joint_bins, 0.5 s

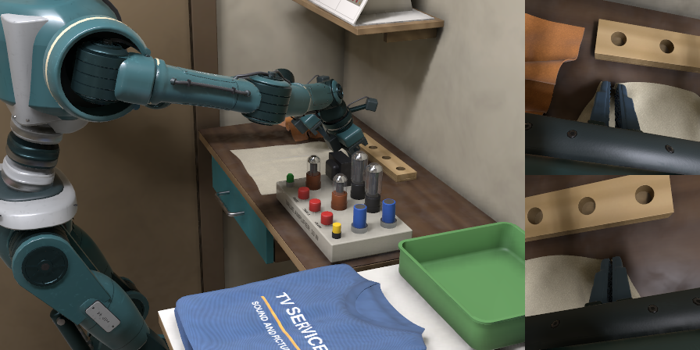R joints 74 10 -93 49 -120 57 -128, 675 -96 821, 46 -2 -89, -5 -100 0, 3. L joints 49 0 -36 51 14 -56 18, 698 65 821, 63 -12 -77, -20 -98 -2, 8. Torso joints 394. Base. Camera -286 -1537 1567, 40 82 -41, 90 -44 -1

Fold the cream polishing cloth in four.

142 153 125 189 114 146 161 10 115 144 125 188 125 96 144 18 128 128 128 128
